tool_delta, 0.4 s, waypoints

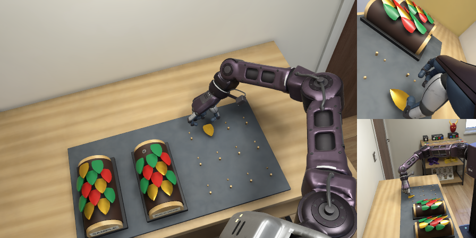R 10 906 583, 0 99 -16, -96 -5 -27, 26, tips 13 13 91, 13 66 92, 5 37 62, -9 34 55, -18 33 49. Base. Camera 961, -7 83 55, 100 8 0

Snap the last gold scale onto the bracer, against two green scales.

R492486520501500500500t500500500i500500500m500500500r500499501l500500500 B500500500
